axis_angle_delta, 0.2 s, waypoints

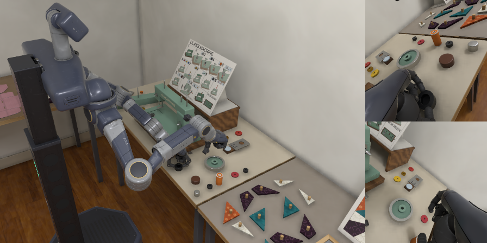R 501 -378 953, 3 11 -99, 99 16 5, 32, tips 16 14 108, 16 79 109, 7 44 74, -10 40 66, -21 39 59. L 408 -244 789, -10 -18 -98, -87 49 0, 21, tips 16 -22 107, 17 -71 108, 6 -44 66, -9 -40 59, -21 -40 53. Base. Camera -243 -1283 1879, 45 70 -56, 84 -54 1

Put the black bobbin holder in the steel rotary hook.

right position: 0.0 0.0 0.0; rotation: 0.93 -0.35 -0.13 0.2; gripper: 3.2; thumb: 0.0 0.0 0.0; index: 0.0 0.0 0.0; middle: 0.0 0.0 -0.1; ring: 0.0 0.0 0.0; little: 0.0 0.1 -0.1
left position: 0.3 0.4 2.4; rotation: -0.68 -0.68 -0.27 0.1; gripper: 0.6; thumb: 0.0 -0.4 -0.1; index: 0.1 0.5 -0.1; middle: 0.0 -0.1 -0.3; ring: -0.1 -0.1 -0.1; little: 0.0 -0.1 -0.1
base: 0.0 0.0 0.0
